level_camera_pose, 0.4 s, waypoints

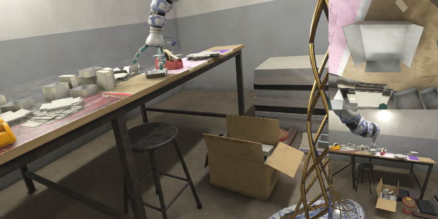R -82 169 1224, -26 97 2, -56 -13 -82, 142, tips 0 -94 139, 81 46 140, -81 46 140. Camera 1009, -5 32 95, 99 15 0
R480542556474597502444487418142t500500500i500500500m500500500

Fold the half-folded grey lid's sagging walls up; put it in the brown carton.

R471550557474597502444487418142
